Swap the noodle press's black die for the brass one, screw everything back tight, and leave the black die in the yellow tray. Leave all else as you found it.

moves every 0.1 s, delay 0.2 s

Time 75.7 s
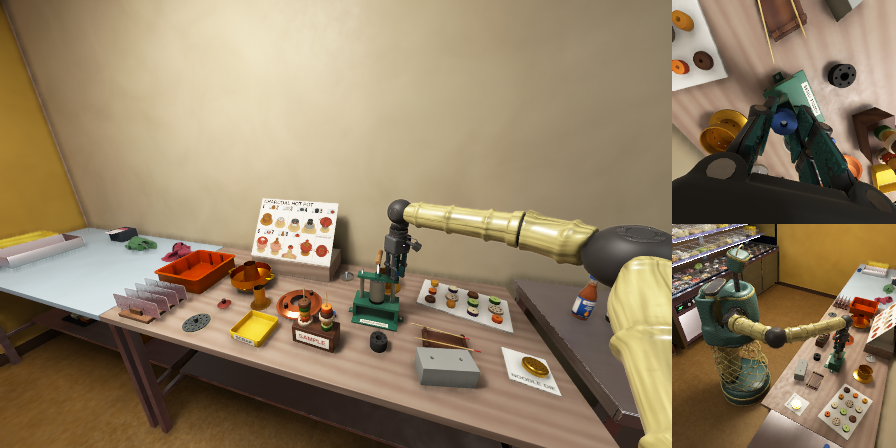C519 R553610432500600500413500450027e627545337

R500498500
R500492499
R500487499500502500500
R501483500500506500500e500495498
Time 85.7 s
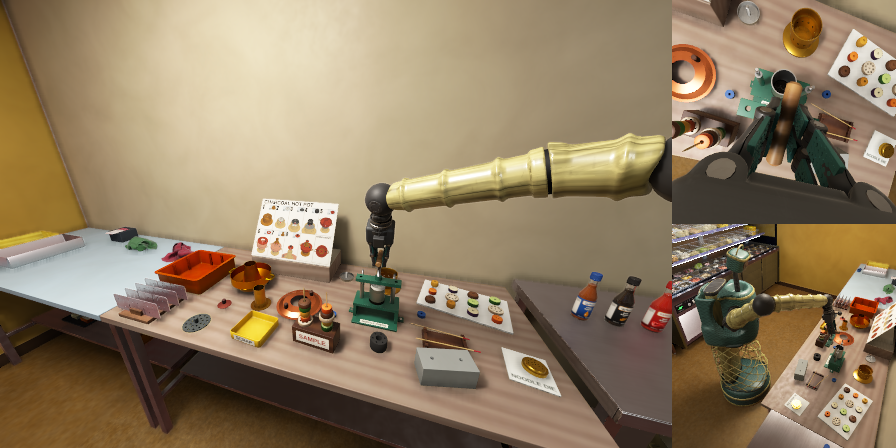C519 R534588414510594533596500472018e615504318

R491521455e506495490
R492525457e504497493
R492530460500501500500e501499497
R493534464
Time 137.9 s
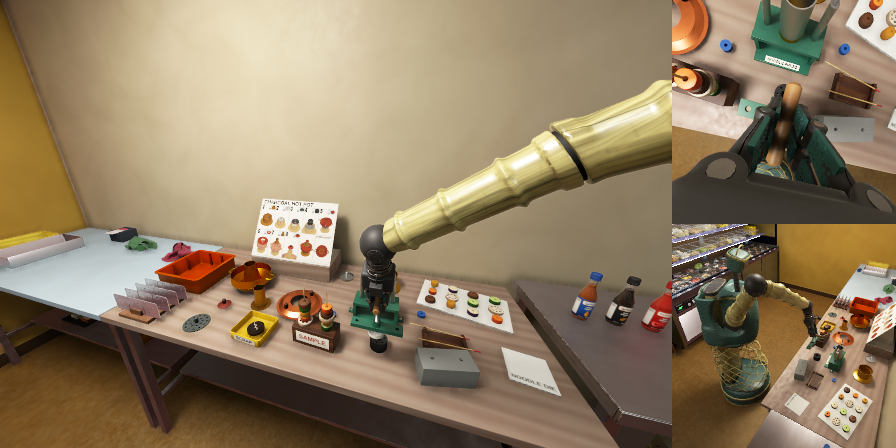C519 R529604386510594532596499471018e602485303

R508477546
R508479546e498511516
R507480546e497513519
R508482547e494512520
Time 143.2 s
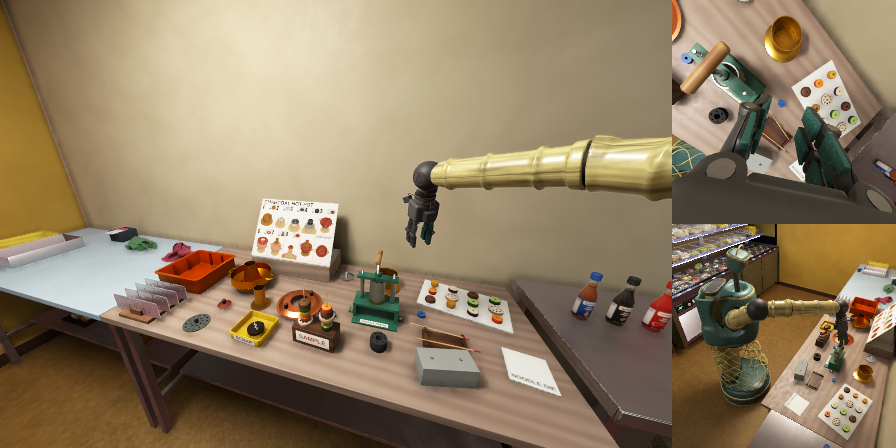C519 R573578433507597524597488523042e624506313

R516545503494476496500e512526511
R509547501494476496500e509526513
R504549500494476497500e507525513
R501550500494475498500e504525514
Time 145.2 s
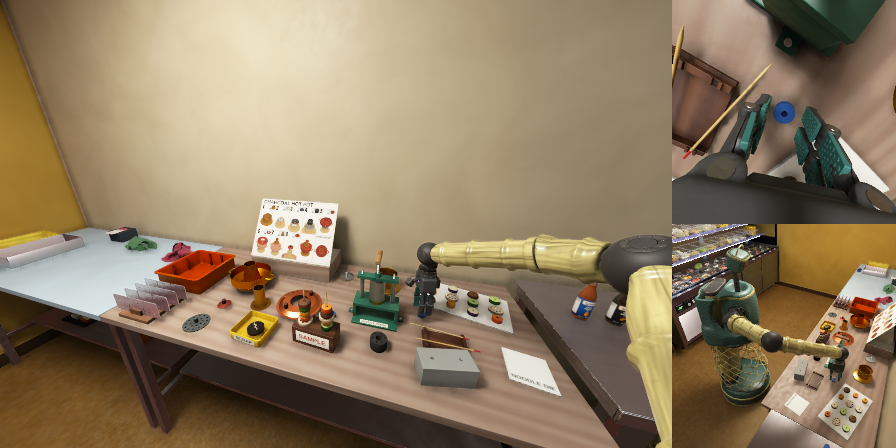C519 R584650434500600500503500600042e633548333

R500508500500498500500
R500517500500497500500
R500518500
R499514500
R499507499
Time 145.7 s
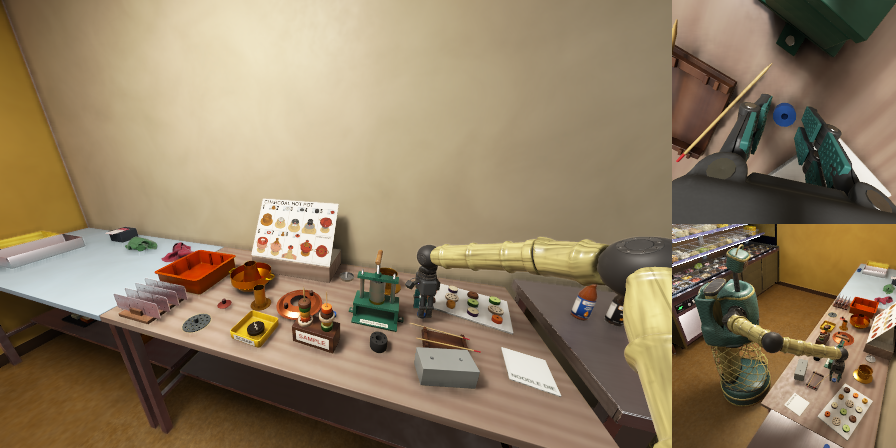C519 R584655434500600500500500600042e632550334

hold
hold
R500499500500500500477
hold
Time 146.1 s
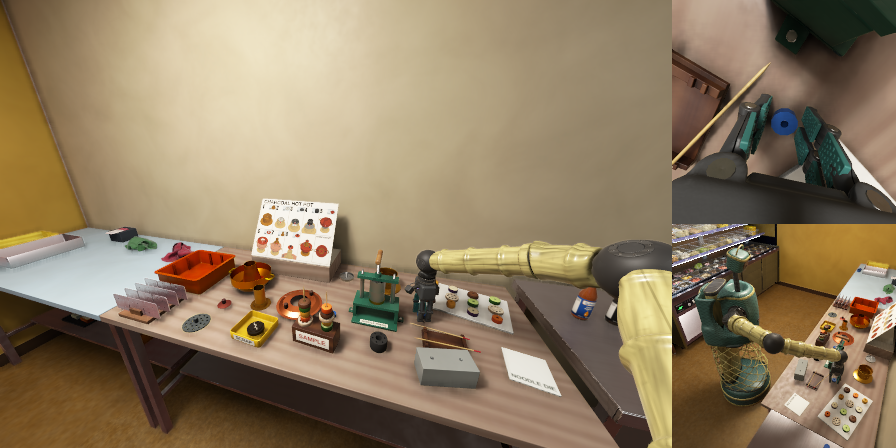C519 R584658434500600500500500600042e632551335

hold
hold
hold
hold
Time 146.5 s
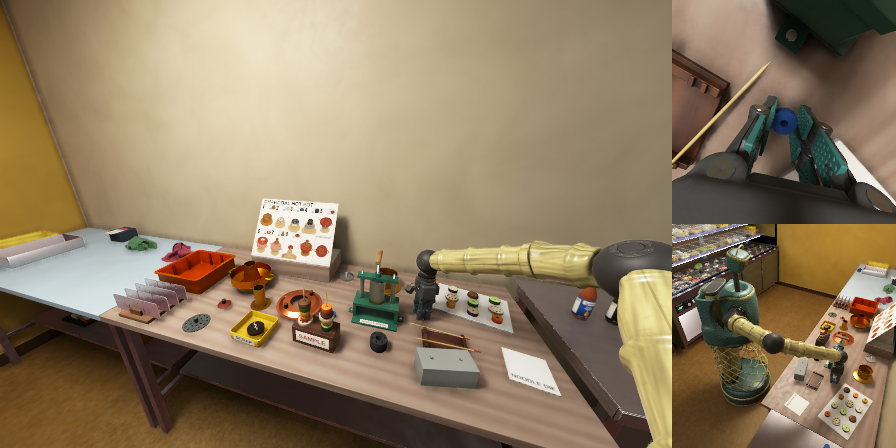C519 R584658434500600500500500600027e632551335

R499489499500497500504e504498496
R499476499500493500500e505494494
R499464500500483500500e505490492
R498457500500473500500e505488491
R497453499500467500500e504486491
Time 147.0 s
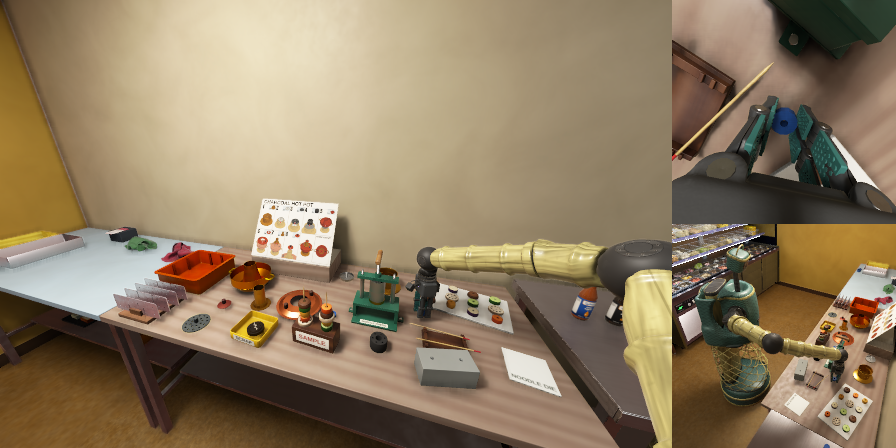C519 R584653434500600500495500600027e633550333

R496452499499464500500e503488492
R492452499499462500500e501489494
R488454498499460500500e499489496
R482456498500459499500e496490499
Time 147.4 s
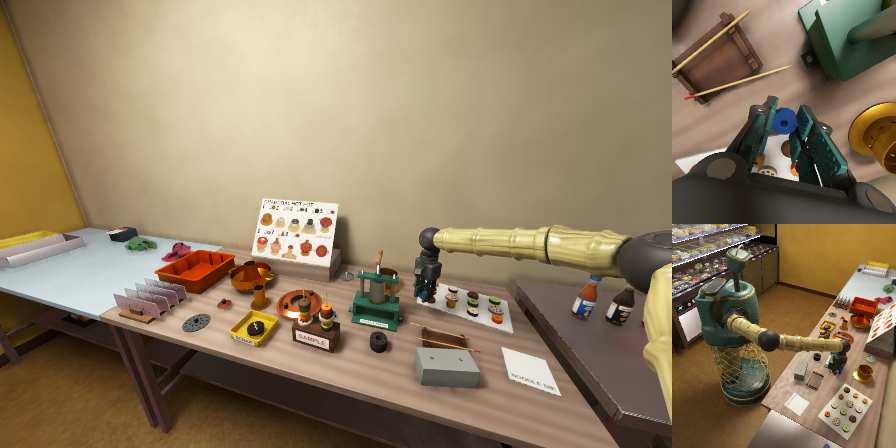C519 R583632434500600500449500586027e636544329

R476458497500459499500
R469464496499460500500
R463470496499460500500e486491507
R460476495499462500500e485494509
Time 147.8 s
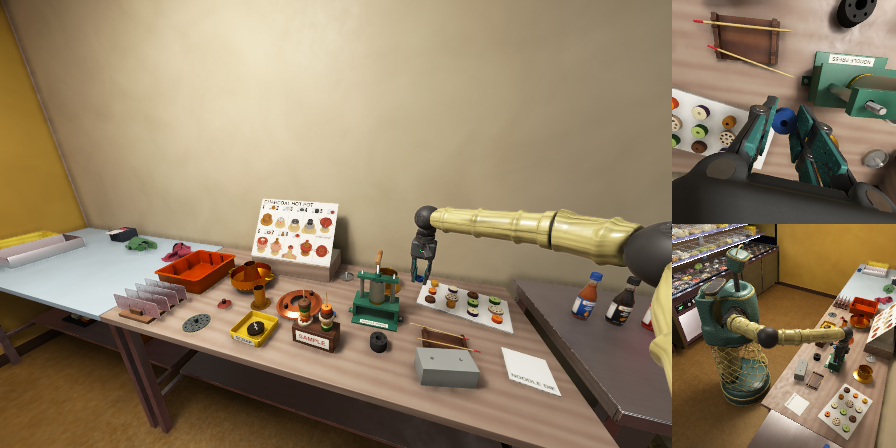C519 R576613433500600500408500540027e634539328

R462481495500464500500e486496509
R471489497500469500500e489499508
R481496498500475500500e493501506
R489500499499484500500e496502504
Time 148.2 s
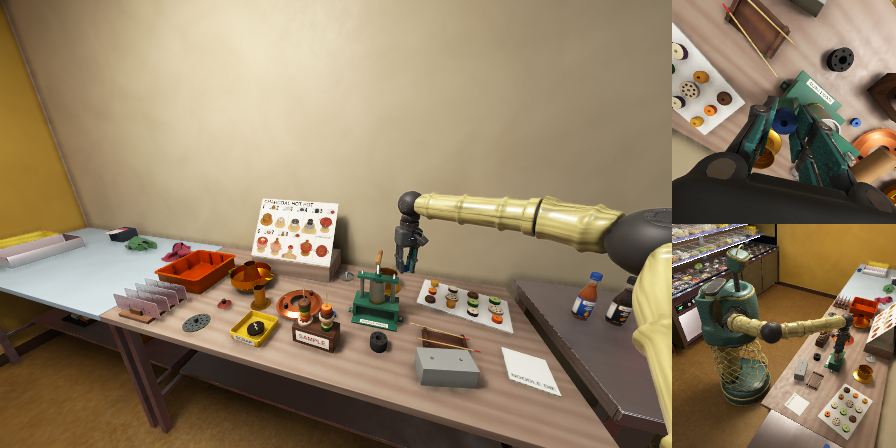C519 R560602431500600500402500482027e628536332

R494500499500492501500
R498500499500497501500
R500500499500499500500
hold
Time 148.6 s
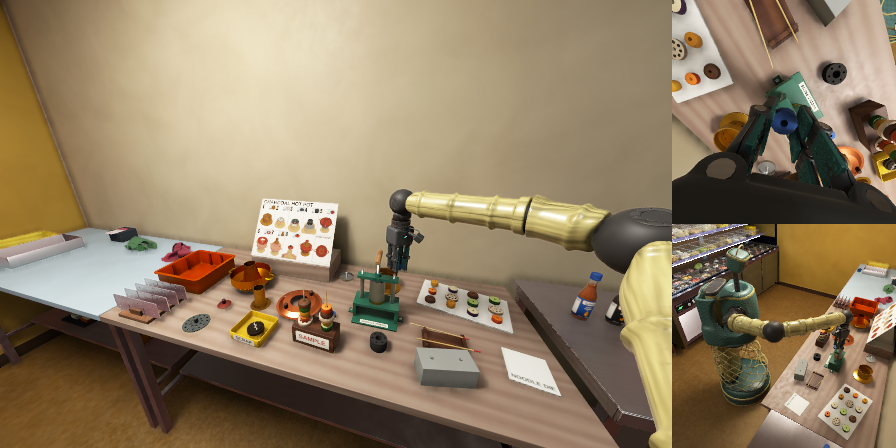C519 R554601431500600500410500457027e626536333

hold
hold
hold
R498507503
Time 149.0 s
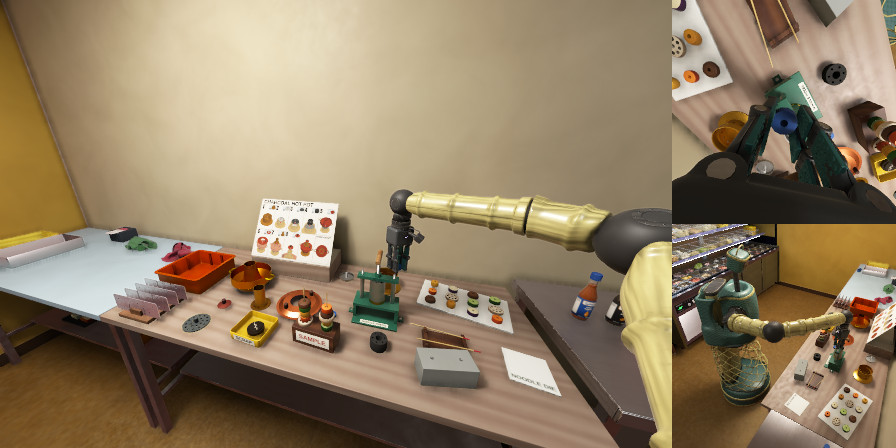C519 R554601431500600500410500456027e626537334

R496514507
R496514506
R498509502
R500506499
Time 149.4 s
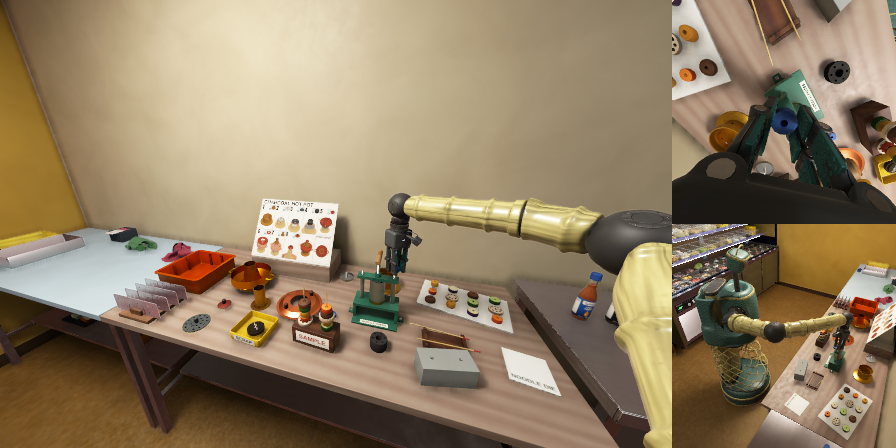C519 R553605432500600500410500456027e625538335

R500505499
hold
hold
hold
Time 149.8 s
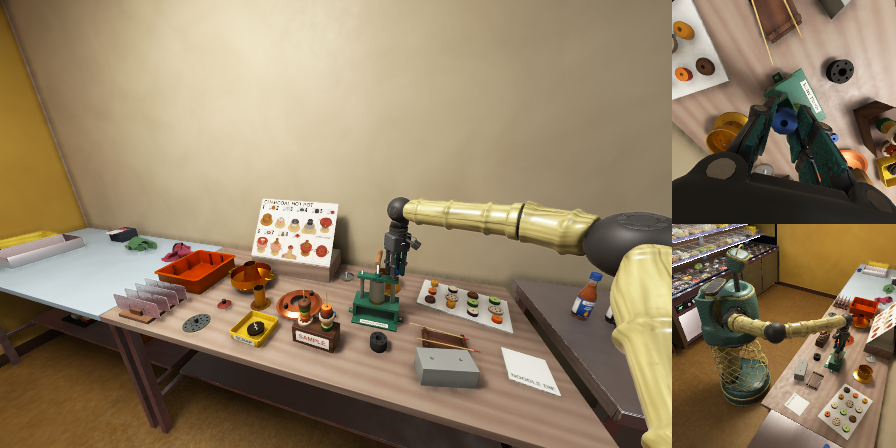C519 R553608432500600500410500456027e624539336

R499503500
R499506500
R500508500
R500506499500503500500
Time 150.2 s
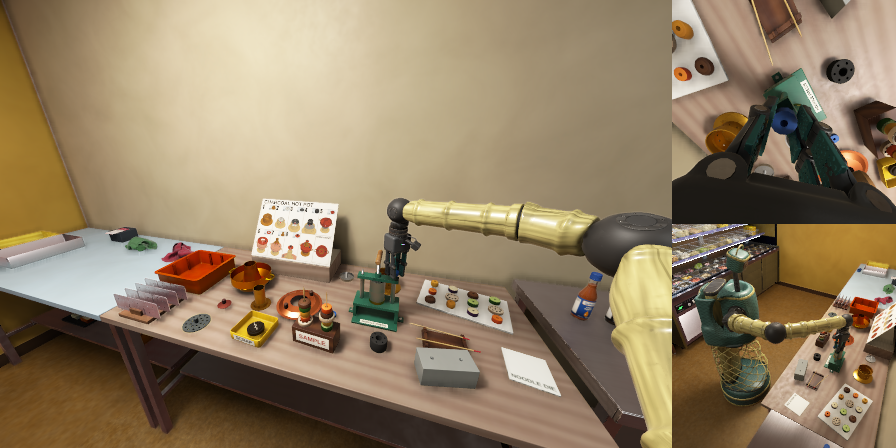C519 R553609433500600500410500456027e624539336

R500504499500522500500e500500500
R499503499500542500500
R499503499500550500500e489478496
R499503499500551500500
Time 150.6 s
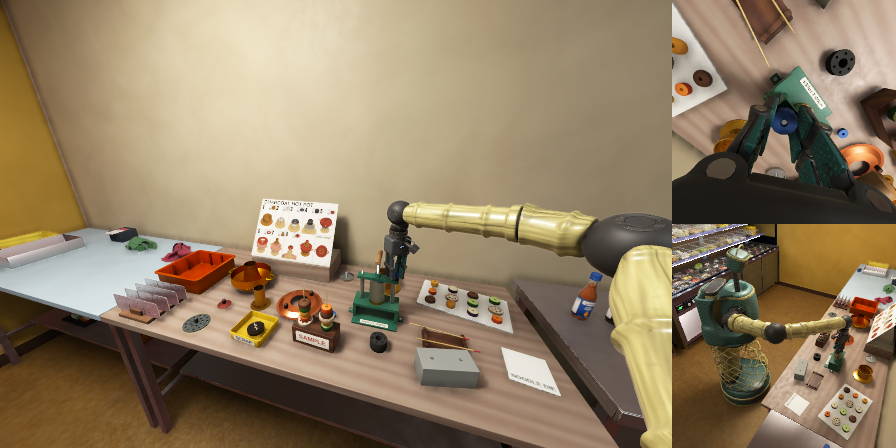C519 R553611433500600500402500478027e624539336

R499503499500552500500
R499503499500553500500
R499503499500552500500e492487498
R499503499500552500500
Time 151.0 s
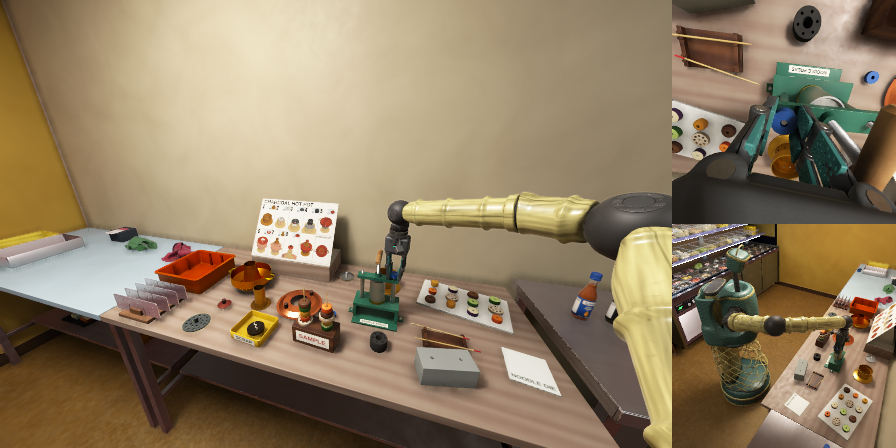C519 R553611433500600500421500562027e619528334

R499503499500552500500e491487498
R499503499500552500500
R499503499501552500500e488485498
R499503499501554500500
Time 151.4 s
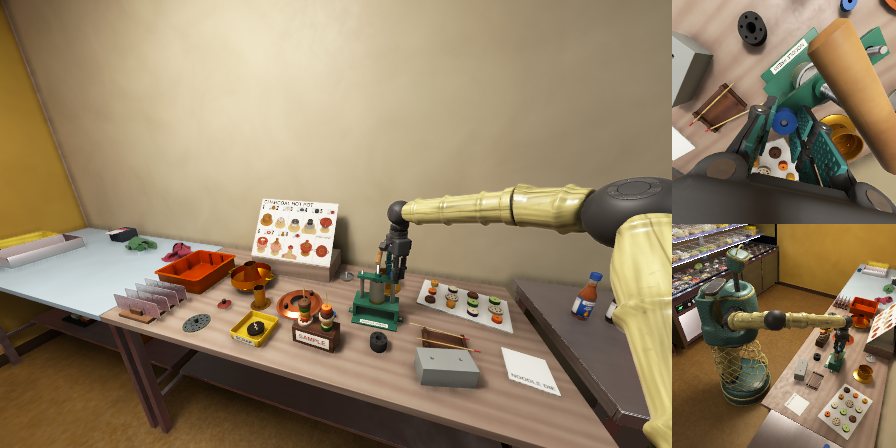C519 R553611433500600500478500598027e616524334

R499503499500555500500e485484498
R499503500500555500500
R499503500500555500500e481483498
R499502500500555500500
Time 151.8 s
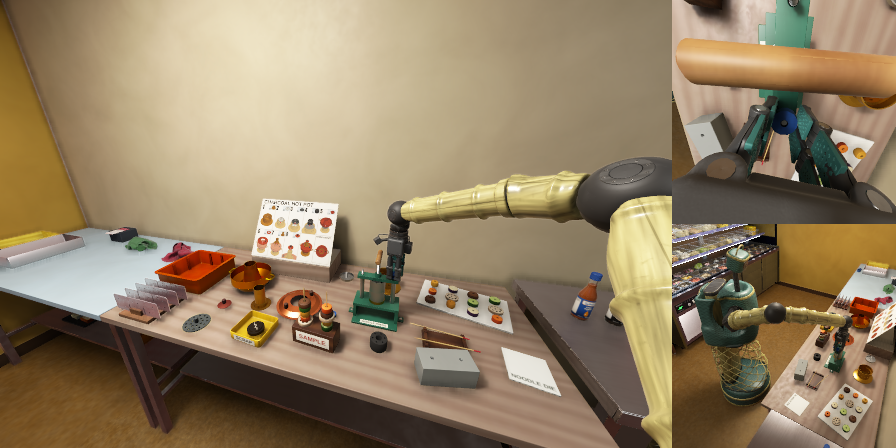C519 R553611433500600500557500582027e610517332

R499502500500555500500e479482497
R499502500500555500500
R499502500500554500500e475483497
R499502500500555500500
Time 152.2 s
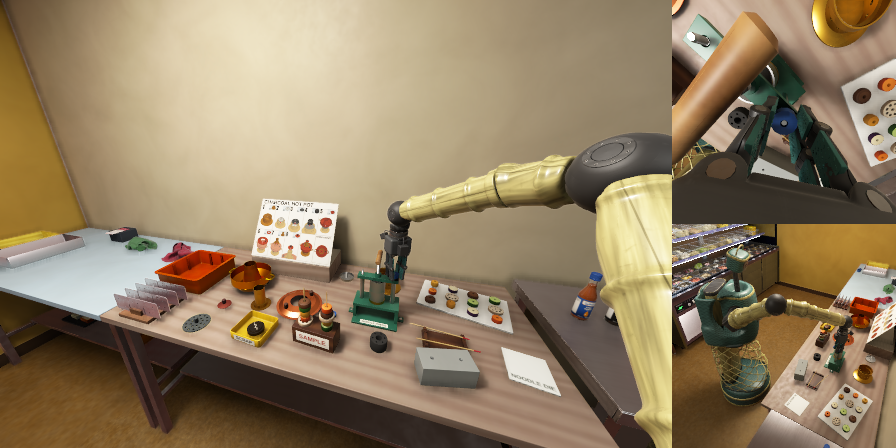C519 R553611433500600500599500513027e602509331

R499502500501555500500e472484497
R499502500501554499500
R499502499500554500500
R499502499500554500500e467487498
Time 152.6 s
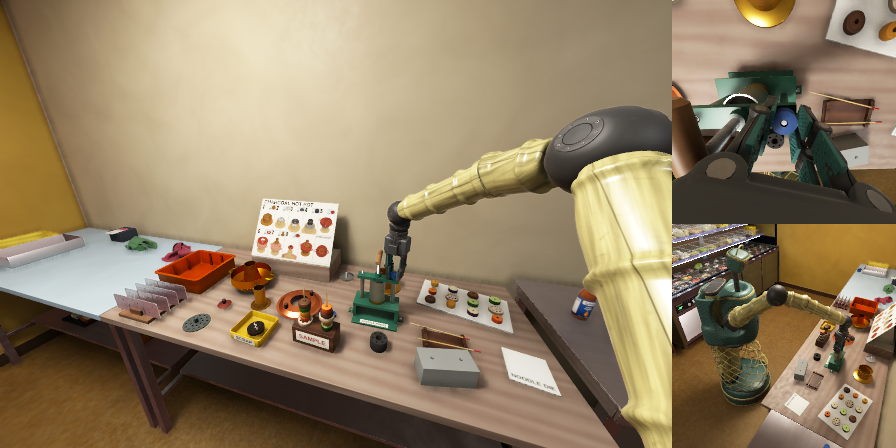C519 R553611433500600500576500435027e590502330

R499502499500554500500
R499501499500554500500e464490498
R499501499500555499500
R499501499500555500500e462493499
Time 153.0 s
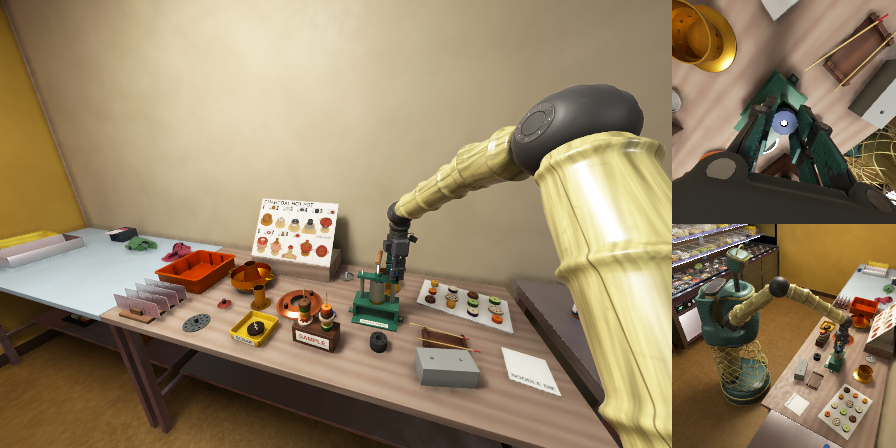C519 R553612433499600500504500400026e575496329

R499501499501541500500
R499501498500519499500
R499501498500505499500
hold
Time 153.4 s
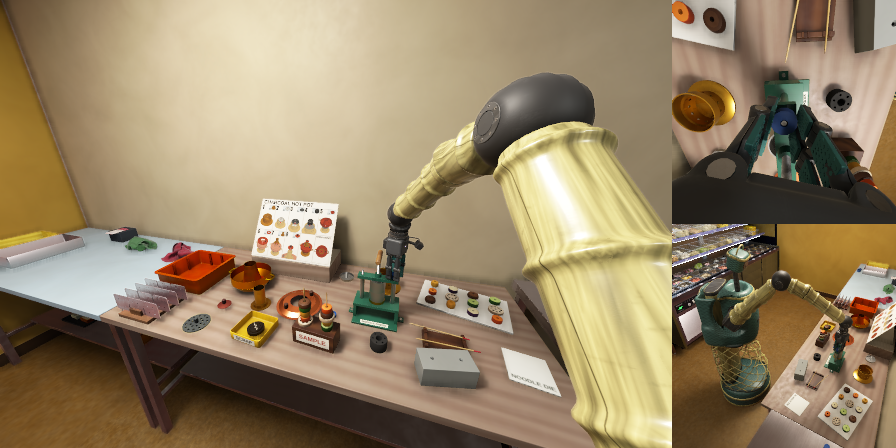C519 R553612433500600500439500421026e560493328

hold
R500499500500500500500
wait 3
R499499500500500500512
hold
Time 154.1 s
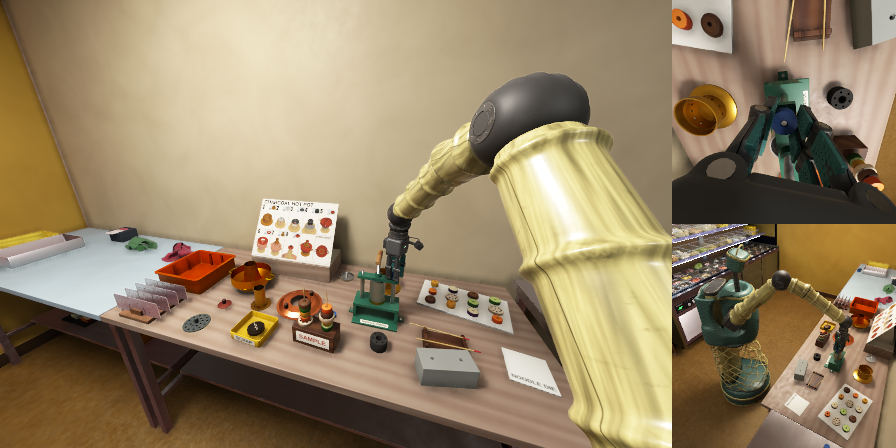C519 R553612433500600500438500421026e559493328

hold
hold
R500500499500490500500
R500502499500469499500
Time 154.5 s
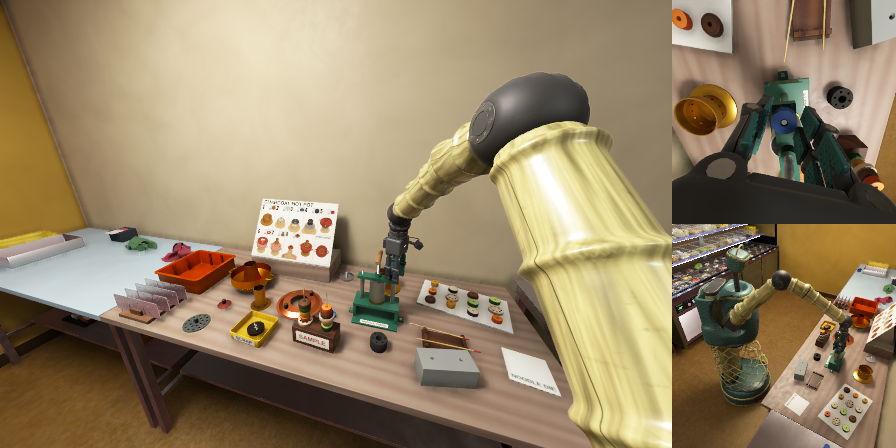C519 R553612433500600500438500422039e559493328

R500502499500453499500e532504501
R500501499499447500500
R500500500499446500500
R500500500500446500500e537511502
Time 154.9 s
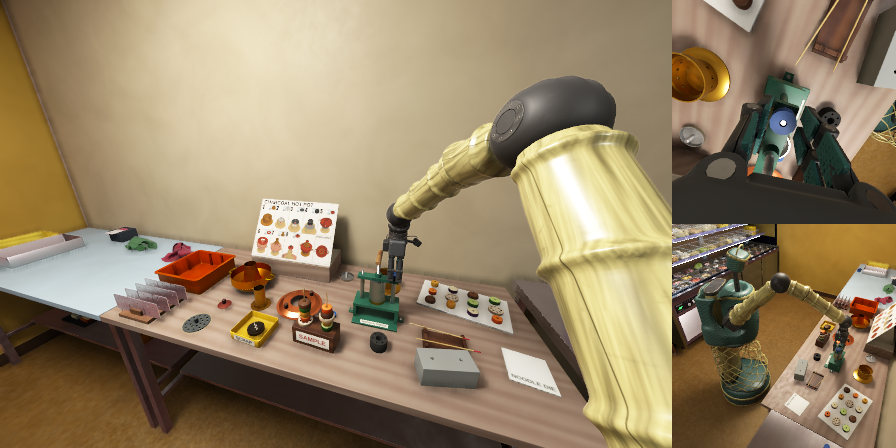C519 R553612432501600500486500401039e567494328

R499500499500447500500
R500500499499447500500e535514502
R500499500499446500500
R500499501500447500500
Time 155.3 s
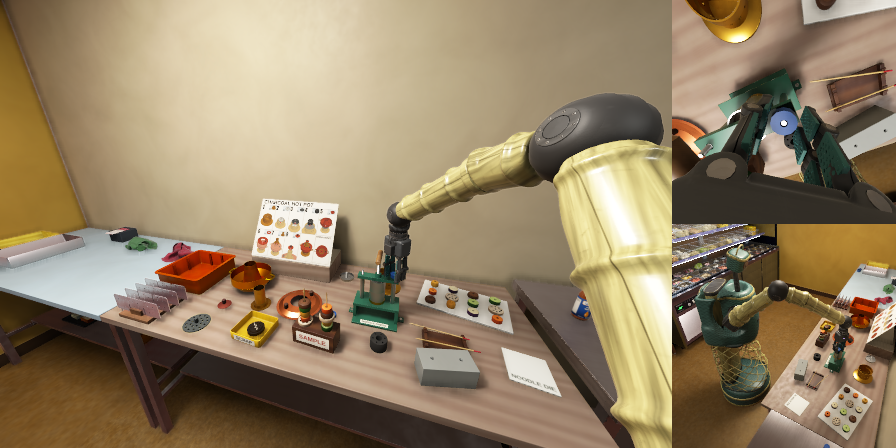C519 R553612432500600500564500423039e582498329

R499500500500446500500e529518503
R499500499499446500500
R501500500499447500500
R500500500500446500500e524519503
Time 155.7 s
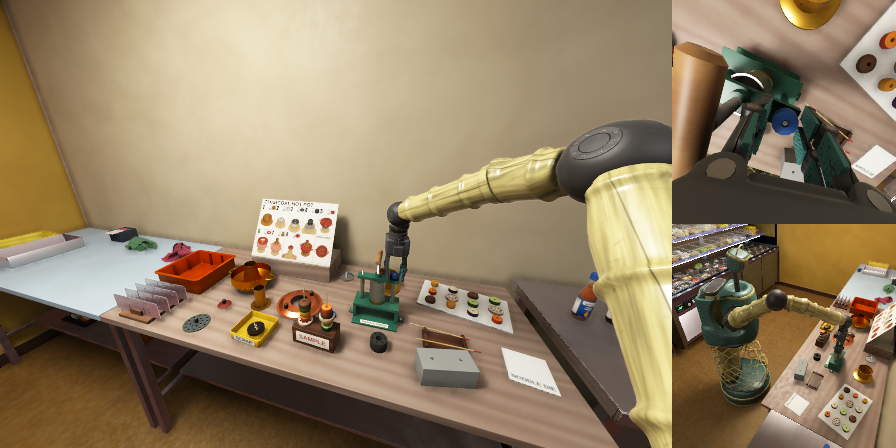C519 R553612432500600500600500496039e596505330

R499500500500446500500
R500500499499447500500e520519504
R499500500499446500500
R499500500500445500500
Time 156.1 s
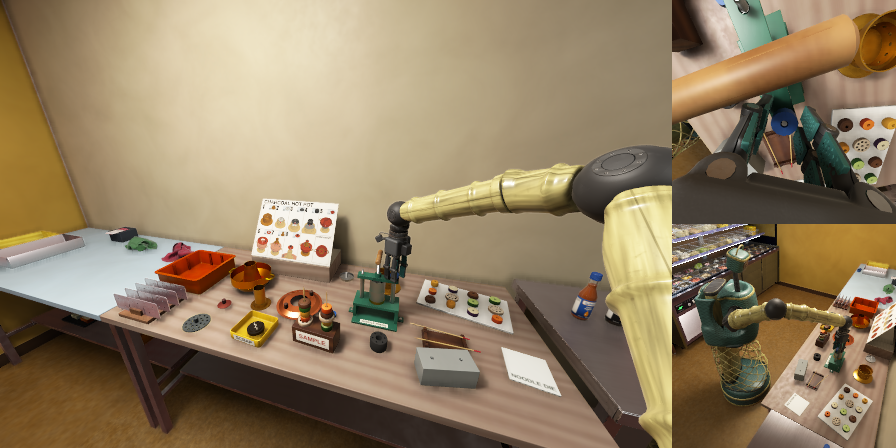C519 R553612432500600500571500570039e606513332

R499499500500447500500e515517502
R499500499500448500500
R500500500499448500500e513517503
R500500500499449500500
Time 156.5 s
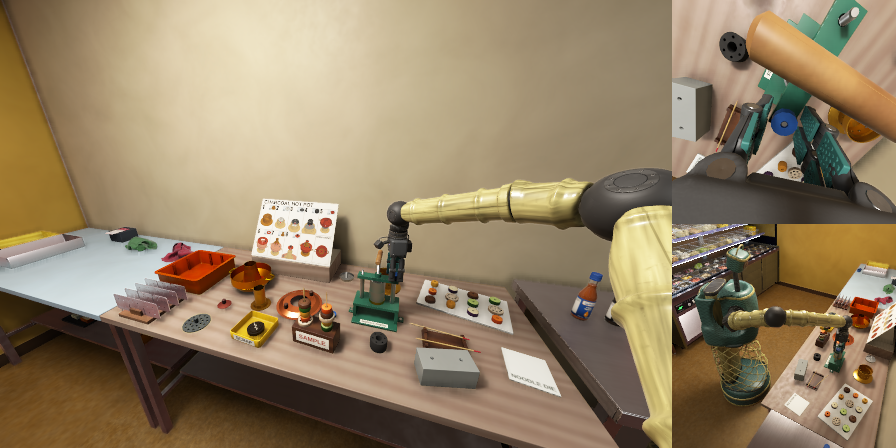C519 R553611432500600500496500600039e614521333

R500500500500448500500
R499500499500448500500e509515502
R499499499500448500500
R500500500500449500500e508514503
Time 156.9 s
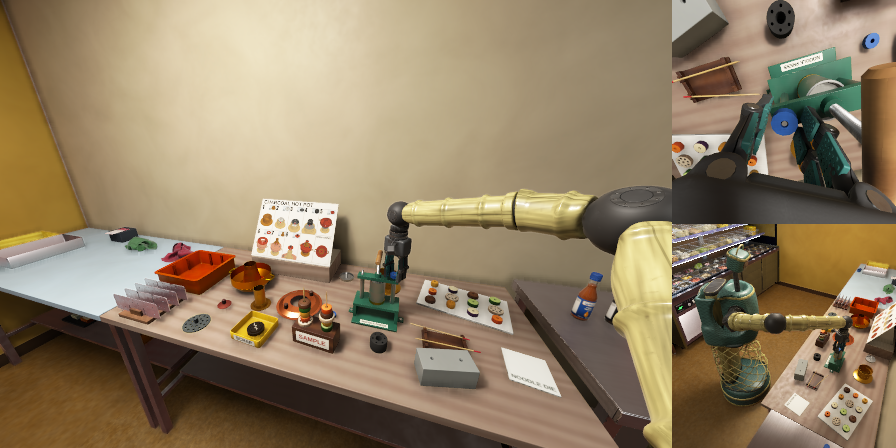C519 R553612432500600500426500567039e618528334

R499499500500449500500
R499499500499449499500e507514502
R499500499499450499480e512530506
R500500500500466500500e513529505
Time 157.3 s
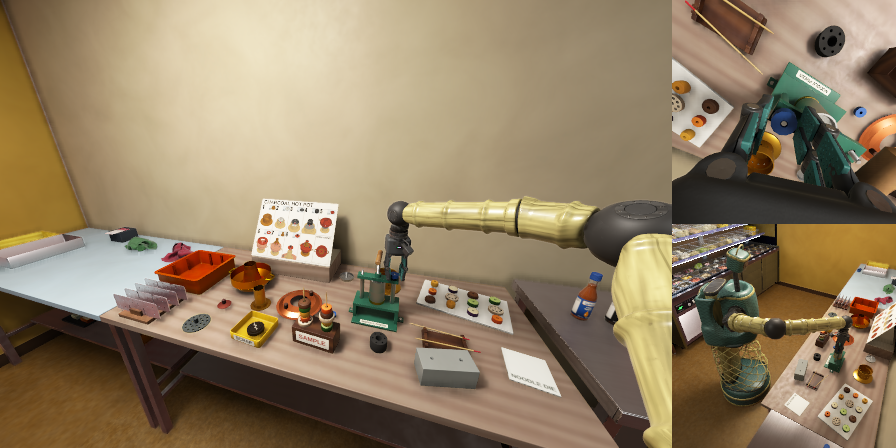C519 R553611432500600500400500495039e622534335

R501501500500488500500
R499501500500498500500
R499501500500502500500
R499501500500518500500
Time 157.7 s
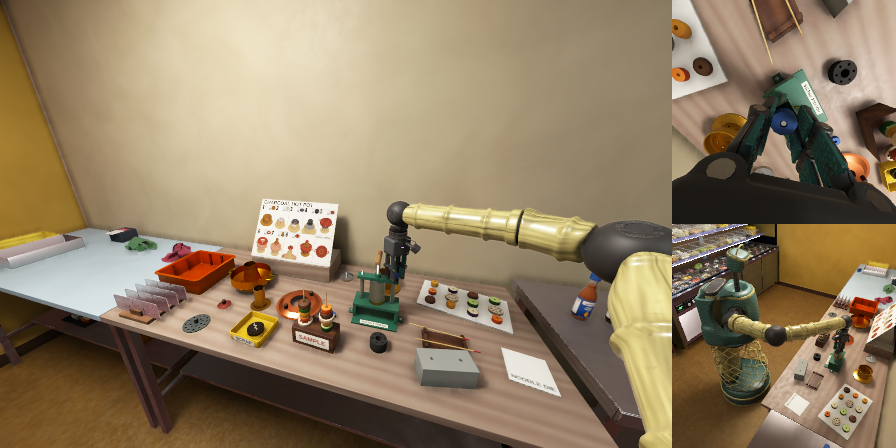C519 R553611432501600500410501455028e626543336

R500501500500539501500e498495499
R500501500500550500500
R500501500501553500500e497491498
R500501500501552500500
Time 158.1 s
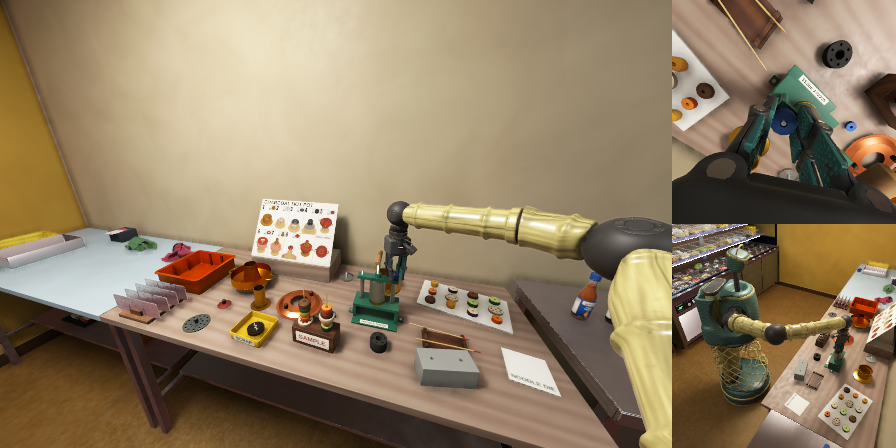C519 R553611432500600500400500493028e625541336

R500501500501552500500
R500501499501552500500e496489497
R500501499501552500500
R500501499501552500500e496489497
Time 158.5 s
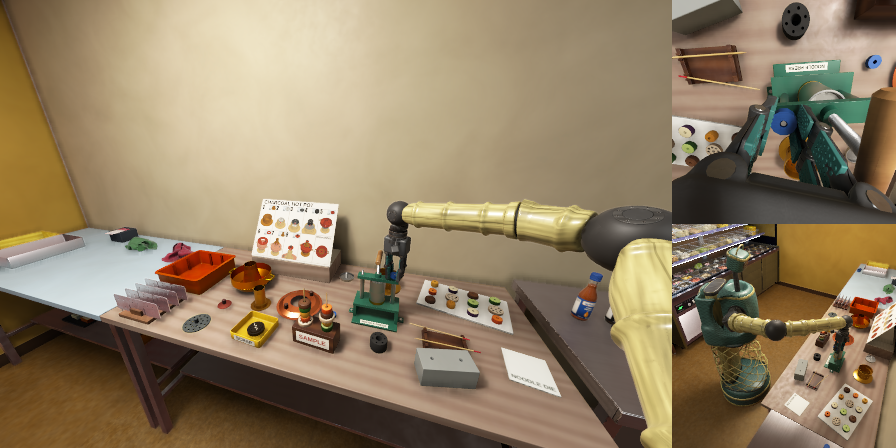C519 R553611432500600499426501567027e623536336

R500501499502552500500
R500501499502552500500e494487497
R500501499502552500500
R500501499502552499500e493486496
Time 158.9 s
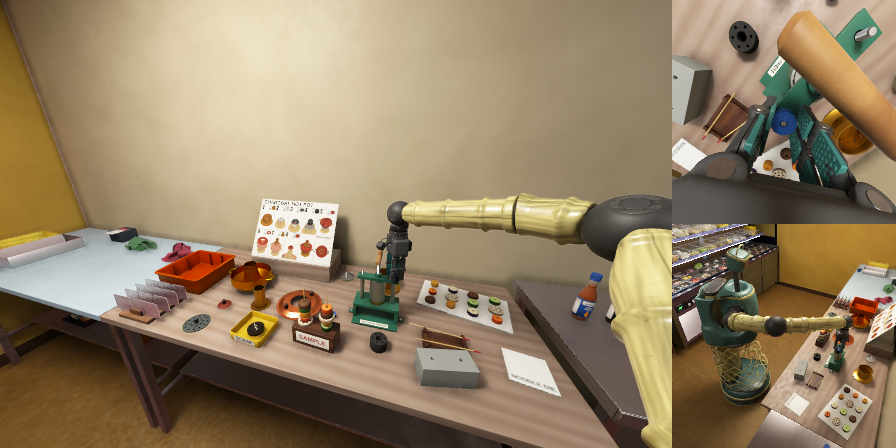C519 R553611433500600499506501600027e619530335

R500501499501551499500
R500501499501551499500
R499501499501552499500e488482496
R499501499501554499500
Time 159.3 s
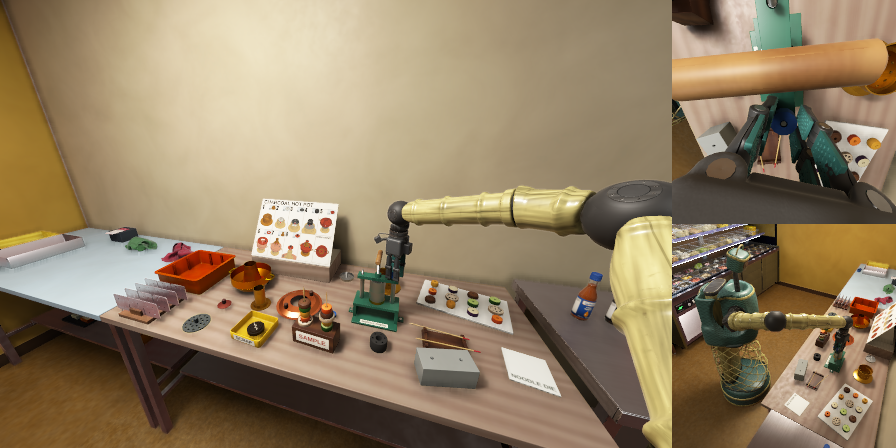C519 R553611433499600499569501573027e617526334

R499501498501554499500e485482497
R499501498500555499500
R499501499500554499500e481481497
R499500499500554499500
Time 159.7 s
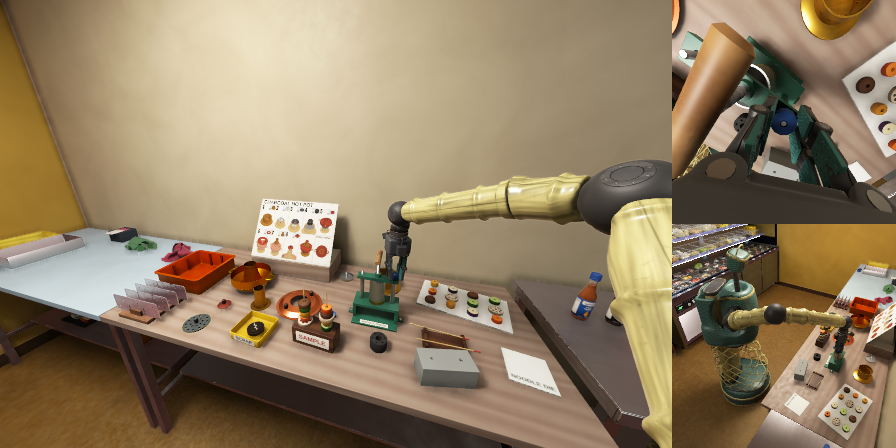C519 R553611433499600500600501499027e611518332

R499500499500555499500e477481497
R499500499500556499500
R499500499500557500500e473481497
R499500499500557500500
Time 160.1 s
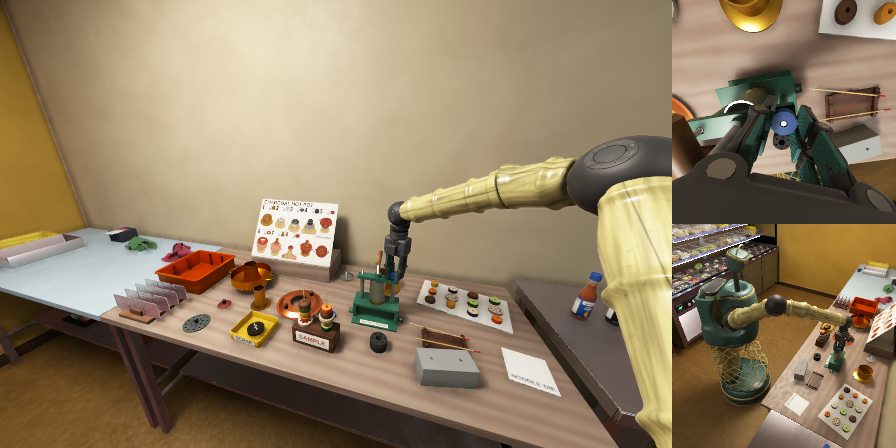C519 R553612433499600500566500425027e603510331

R499500499500556500500e470483497
R498500499500557500500
R498500499500557500500e466485498
R498500499500558500500
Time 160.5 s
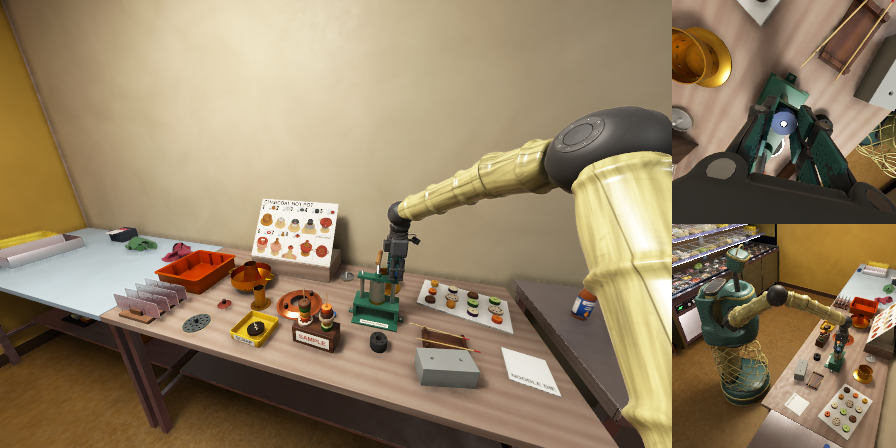C519 R553612432500600500474500404027e586500329

R499500499500552500500e467488498
R499499499500529499500
R499499499500509500500
hold
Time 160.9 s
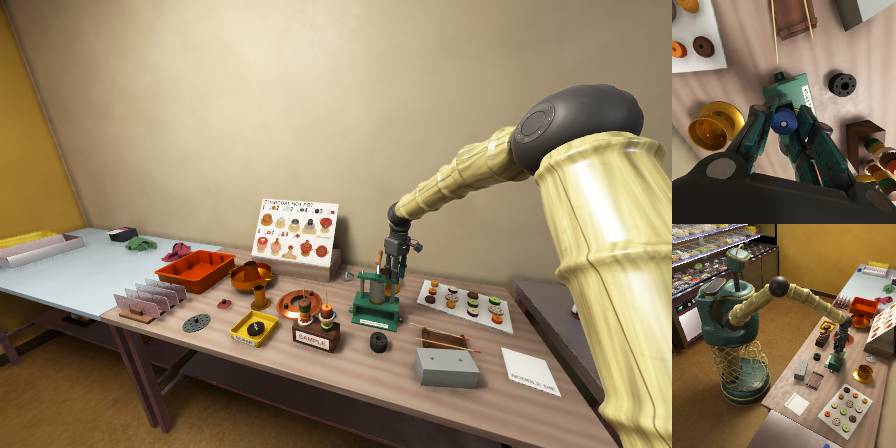C519 R553612432500600500419500442027e576496328

hold
R499499499500500500511
hold
hold
hold
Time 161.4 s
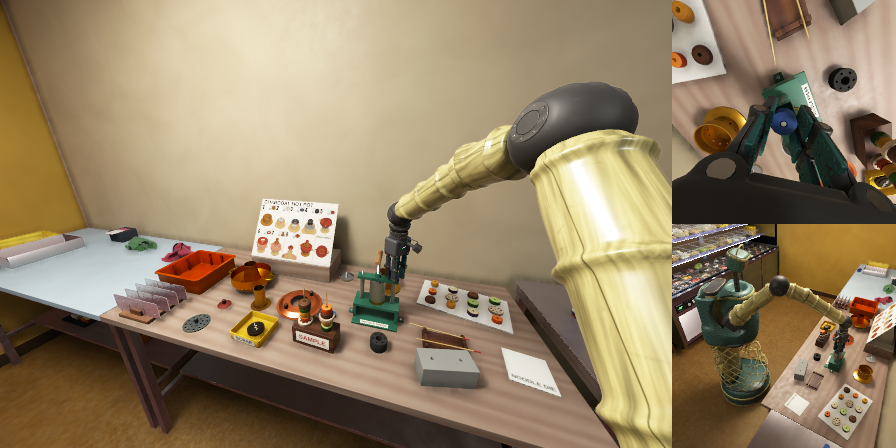C519 R553612432500600500416500445027e573495328

hold
hold
hold
R499500500
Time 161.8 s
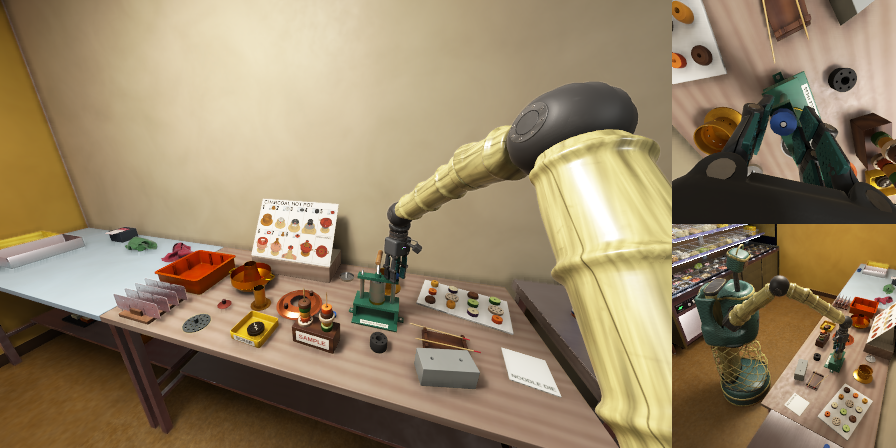C519 R553612432500600500416500445038e574495328

R499500500500494500500
R499500500500473499500e518506501
R500500500500452499500
R502501500499444500500e536514503
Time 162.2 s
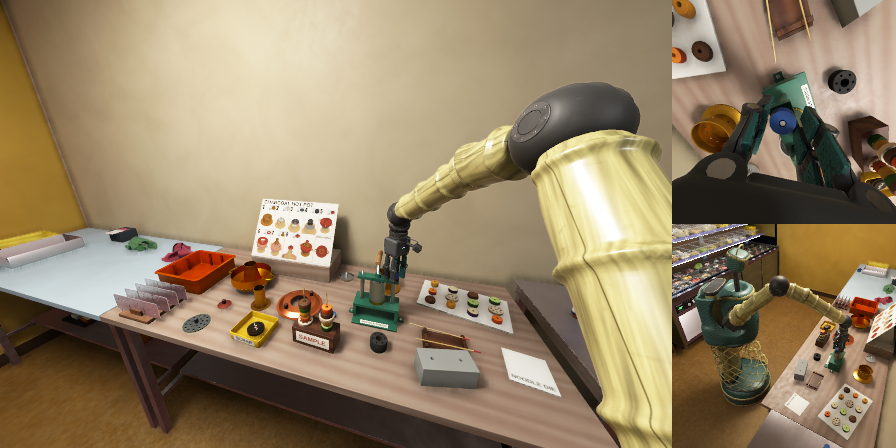C519 R553612432500600500428500431039e577496328

R501500500499443500500
R499500500500443500500e535517503
R499500499500444500500
R500500500499443500500e529520503
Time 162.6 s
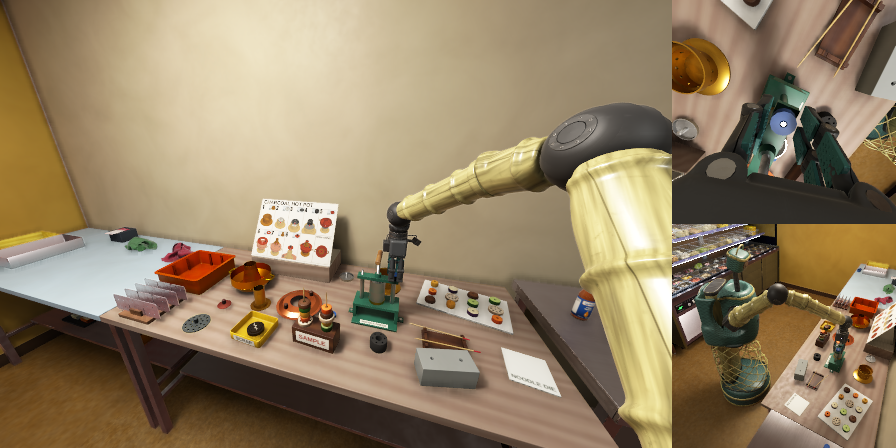C519 R553612432500600500496500400039e588501329

R500500500499443500500
R500501500499445500500e525520504
R499499500500445500500
R499500500500445500500e520519503
